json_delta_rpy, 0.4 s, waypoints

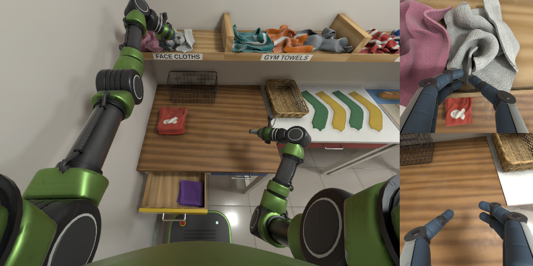R 553 -316 961, 64 -2 -77, -2 -100 0, 46, tips 0 -32 145, 12 31 147, -12 31 147. L 907 148 1217, 54 -8 -84, -14 -99 0, 12, tips 0 15 146, 12 -14 147, -12 -14 147. Base. Head 0 57. Camera 105 0 1639, 54 0 -84, 0 -100 0

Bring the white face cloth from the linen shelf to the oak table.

{"right": {"position": {"x": 0.0, "y": -0.1, "z": -0.1}, "thumb": {"thumb_x": 0.0, "thumb_y": -0.1, "thumb_z": 0.0}, "index": {"index_x": 0.0, "index_y": -0.2, "index_z": -0.1}, "middle": {"middle_x": 0.0, "middle_y": 0.1, "middle_z": -0.1}}, "left": {"position": {"x": 1.4, "y": -1.0, "z": -1.5}, "grip": 0.00, "thumb": {"thumb_x": 0.0, "thumb_y": -9.0, "thumb_z": 0.0}, "index": {"index_x": 0.0, "index_y": 8.9, "index_z": 0.0}, "middle": {"middle_x": 0.0, "middle_y": 7.4, "middle_z": 0.0}}, "base": {"forward": 0.1, "left": 0.0, "turn_left": 0.0}, "head": {"pan": 0.0, "tilt": -0.1}}
